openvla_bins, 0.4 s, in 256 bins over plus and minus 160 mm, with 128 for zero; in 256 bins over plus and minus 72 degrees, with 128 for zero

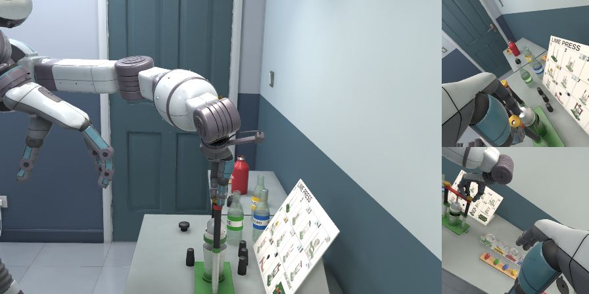R -281 49 798, -4 97 25, 100 3 7, 119, tips 21 -14 152, 30 130 154, 6 130 155. L -1 127 1151, -4 97 24, 3 24 -97, 23, tips 22 -35 153, 30 -78 154, 5 -79 155. Base. Camera 702, 4 -97 -25

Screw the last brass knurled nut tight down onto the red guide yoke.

128 128 128 128 128 128 255 128 128 128 128 128 128 128 128 128 128 129 128 127 155 135 12 129 121 126 128 132 126 129 129 127 128 128 128
